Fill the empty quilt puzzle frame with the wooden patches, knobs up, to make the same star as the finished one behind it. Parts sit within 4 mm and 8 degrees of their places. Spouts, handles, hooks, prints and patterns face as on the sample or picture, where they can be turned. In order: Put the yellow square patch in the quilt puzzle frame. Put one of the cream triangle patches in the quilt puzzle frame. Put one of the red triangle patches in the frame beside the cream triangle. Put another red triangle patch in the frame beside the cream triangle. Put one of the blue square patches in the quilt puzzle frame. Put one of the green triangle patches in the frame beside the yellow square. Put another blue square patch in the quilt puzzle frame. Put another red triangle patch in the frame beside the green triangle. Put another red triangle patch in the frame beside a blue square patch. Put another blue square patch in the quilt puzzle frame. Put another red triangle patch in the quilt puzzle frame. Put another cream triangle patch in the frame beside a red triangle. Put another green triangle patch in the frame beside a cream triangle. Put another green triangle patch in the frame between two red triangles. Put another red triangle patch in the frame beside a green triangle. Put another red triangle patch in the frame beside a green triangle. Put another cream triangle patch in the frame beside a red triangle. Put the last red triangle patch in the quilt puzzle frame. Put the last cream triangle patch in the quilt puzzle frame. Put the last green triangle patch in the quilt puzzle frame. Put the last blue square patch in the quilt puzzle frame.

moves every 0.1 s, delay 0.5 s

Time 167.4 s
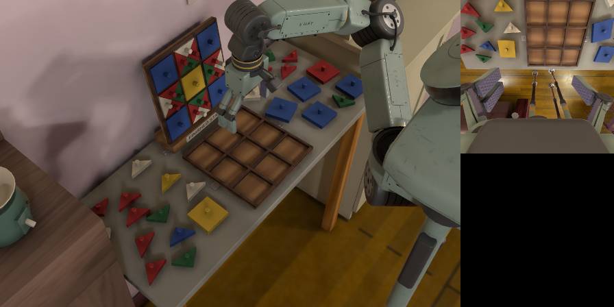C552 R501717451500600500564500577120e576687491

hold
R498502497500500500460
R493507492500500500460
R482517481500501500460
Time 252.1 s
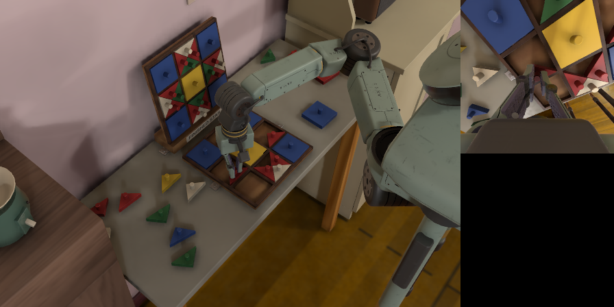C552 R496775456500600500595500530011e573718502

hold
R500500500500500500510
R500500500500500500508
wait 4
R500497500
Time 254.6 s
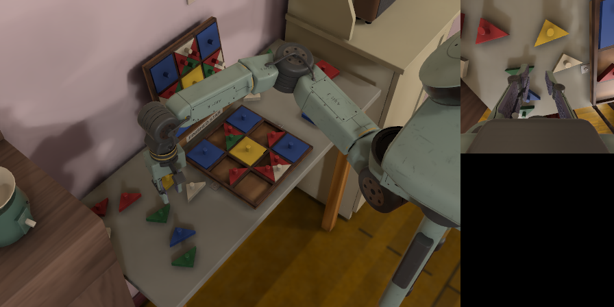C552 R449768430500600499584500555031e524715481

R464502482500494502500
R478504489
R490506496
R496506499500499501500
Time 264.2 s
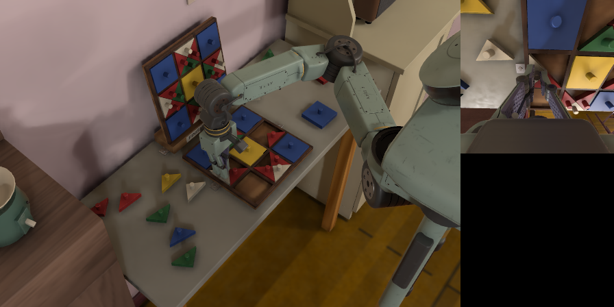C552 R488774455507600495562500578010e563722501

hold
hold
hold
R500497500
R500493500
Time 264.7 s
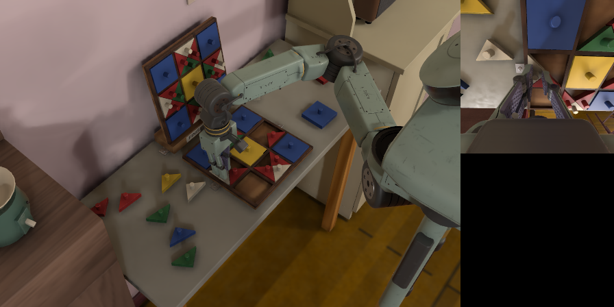C552 R488774455507600495562500578018e563722501

R499487499499500500500
R497484497499500500512
R488488491500500500500
R478495482501500501500
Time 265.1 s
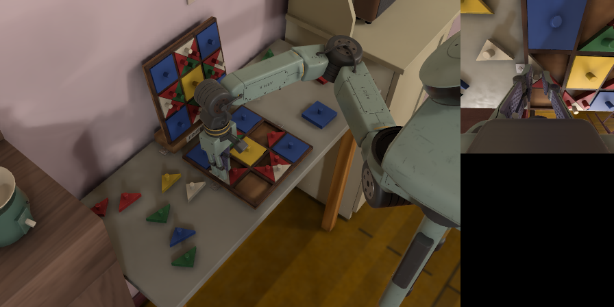C552 R488774455507600495562500578018e563722501

R464499472502499502500
R454500464502499503500
R448500459502499503500
R448500459502499503500
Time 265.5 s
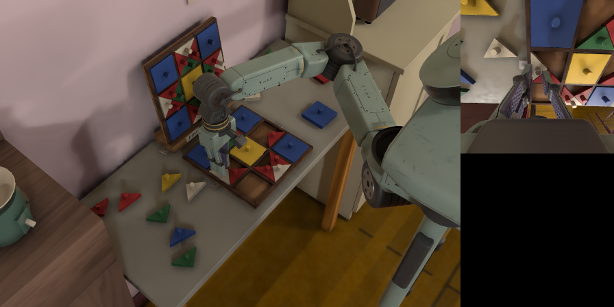C552 R486769454507600494562501578022e561719500

R450500460502499503500
R456500466502499504500
R469502476
R482504486
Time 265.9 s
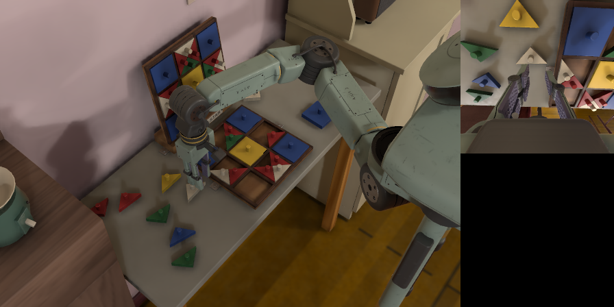C552 R469769440504600497562500579030e541717493

R492506494
R497506498500500501500
R500505500
hold
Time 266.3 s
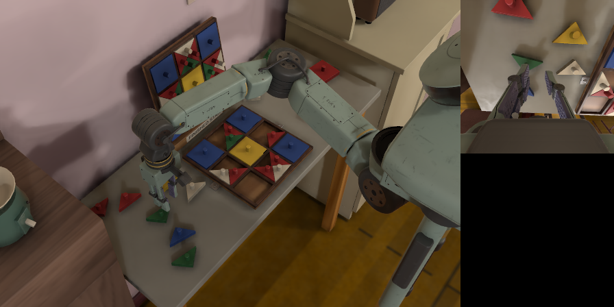C552 R451769426501600499560500580030e523716480

hold
hold
R500506500
R500513499
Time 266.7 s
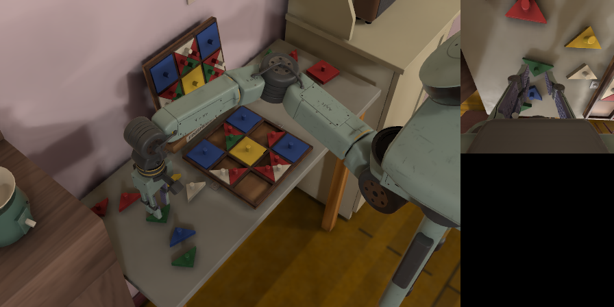C552 R449771424500600499560500580030e522717479

R500515499
R500512499500500500470
hold
hold
R500500500
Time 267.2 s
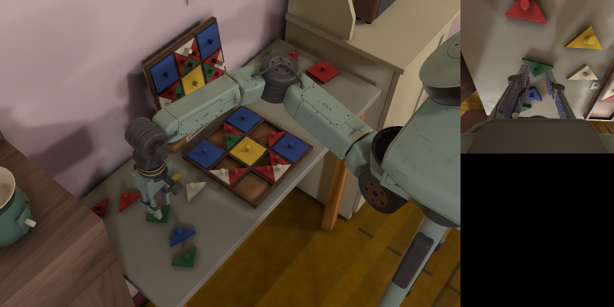C552 R449773425500600499560501580030e522718479

hold
hold
hold
hold
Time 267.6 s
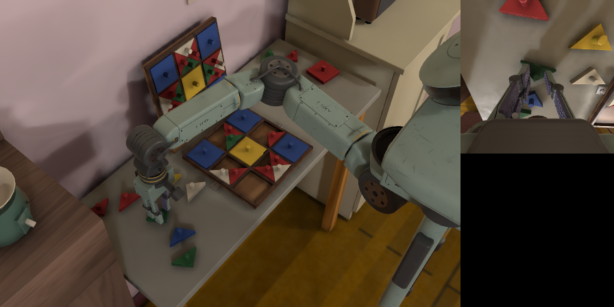C552 R449777424500600499560500580021e521720479

R500499500
R500495500
R501489501
R505478504501504500500
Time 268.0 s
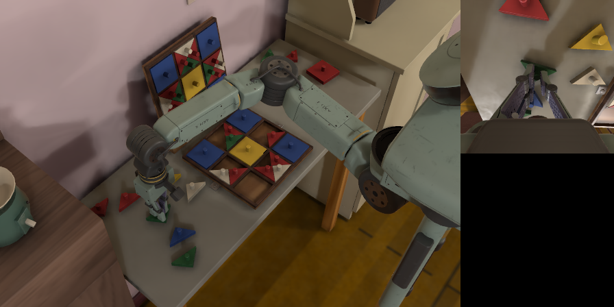C552 R449777424500600499560500580010e521720479

R511471510500510500500
R525475522500522500500
R538486533500533500500
R548494541500542500500
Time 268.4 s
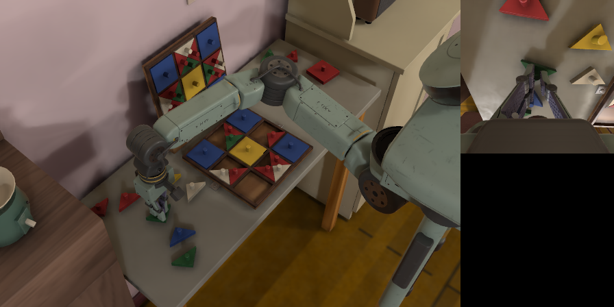C552 R449776424500600499560500580010e522719479

R553498545500546499500
R555500547499548499500
R556501547499549499500
R553501544500546499500
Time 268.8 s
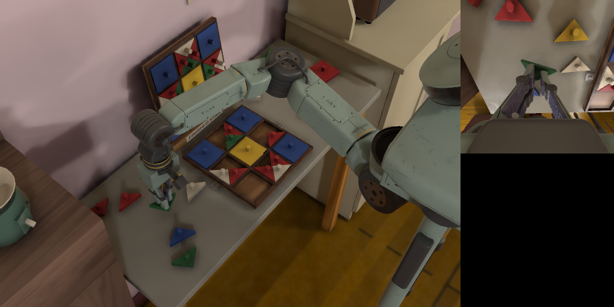C552 R456766430499600500576500565010e532713486

R545501537500539499500
R531506526500528499500
R519512516500516499500
R507515507500507499500
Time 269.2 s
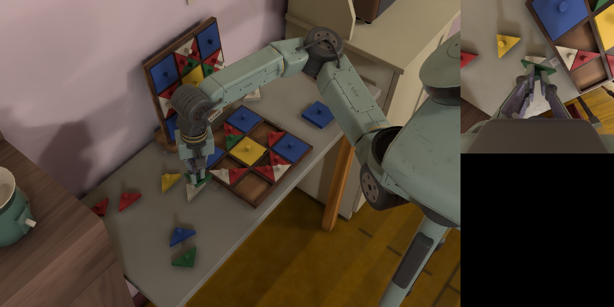C552 R478765449499600500600501505010e559709498

R502513502
R500507500
hold
hold
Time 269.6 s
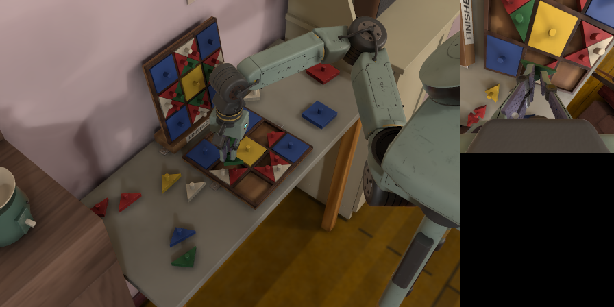C552 R494766462499600500591501458010e577708500

R500500500500499500500
R500500500500496500500
R499500500500494500500
R499501499500495500500
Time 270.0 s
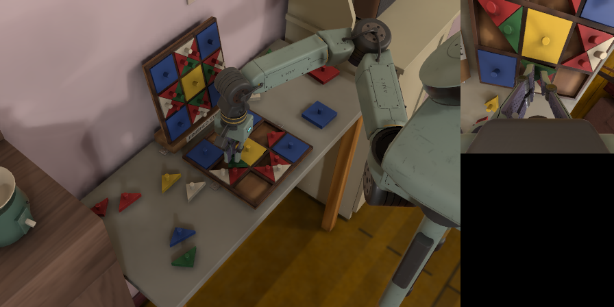C552 R495771463500600500589500455010e578709501

R500503499
R500505500
R500505500
R500506500
R500506500
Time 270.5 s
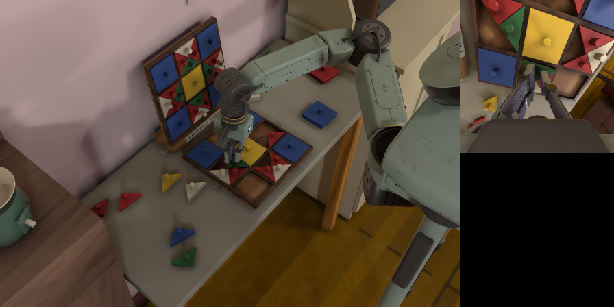C552 R495771463500600500591500460010e577710501

R500506501
R501505501
R501503500
hold
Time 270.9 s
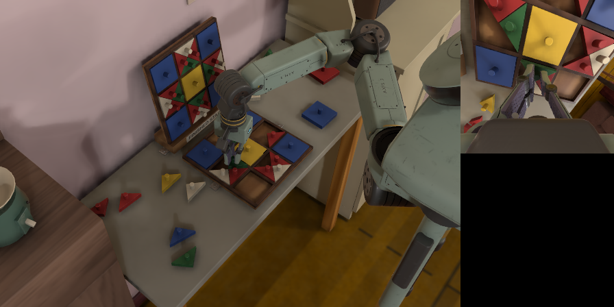C552 R495772463500600500592500460010e577711501

hold
R500501500500500500510
R500501500500500500508
hold
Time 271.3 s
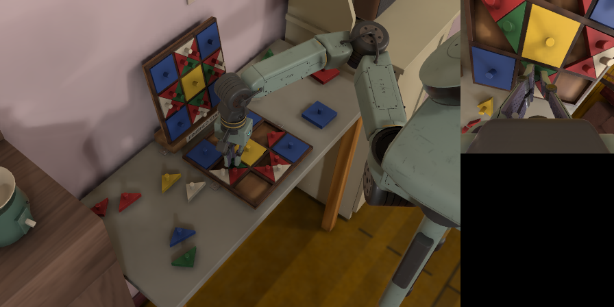C552 R495775463500600500592500460010e578712501

hold
hold
hold
R500495500
